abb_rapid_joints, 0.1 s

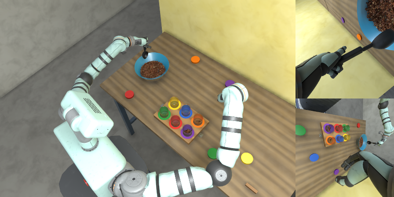R joints 82 54 -41 77 120 -104 -50, 617 -213 329, 61 -20 -77, -23 88 -42, 26, tips 13 20 104, 17 59 105, 4 59 105. L joints 37 55 -4 81 71 -46 -69, 666 464 241, 79 48 -37, -51 86 3, 0, tips 55 -81 66, 19 -34 51, 4 -36 46. Torso joints 266. Base. Camera 58 -500 1292, 26 49 -83, 76 -63 -13
T_ROB_R: MoveAbsJ [82.3,53.6,-40.7,76.7,119.8,-104.2,-50.4], vmax, fine, tool0;
T_ROB_R: g_MoveTo 26.4;
T_ROB_R: Set_thumb [12.6,20.0,104.2];
T_ROB_R: Set_index [17.3,58.9,105.2];
T_ROB_R: Set_middle [3.9,59.1,104.8];
T_ROB_L: MoveAbsJ [36.6,55.4,-3.9,81.1,70.9,-46.0,-69.3], vmax, fine, tool0;
T_ROB_L: g_MoveTo 0.0;
T_ROB_L: Set_thumb [55.0,-80.6,66.5];
T_ROB_L: Set_index [19.0,-34.1,51.0];
T_ROB_L: Set_middle [4.4,-35.5,46.3];
Set_torso [266.1];
Set_base [0.0,0.0,0.0];

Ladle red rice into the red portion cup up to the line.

T_ROB_R: g_MoveTo 26.0;
T_ROB_R: Set_thumb [12.2,20.1,104.6];
T_ROB_R: Set_middle [3.9,58.9,104.8];
T_ROB_L: MoveAbsJ [41.2,50.8,-6.9,75.9,64.1,-44.1,-68.2], vmax, fine, tool0;
T_ROB_L: Set_thumb [54.3,-80.3,67.4];
T_ROB_L: Set_index [19.5,-35.7,47.7];
T_ROB_L: Set_middle [4.4,-39.2,44.1];
Set_base [0.1,0.0,0.0];
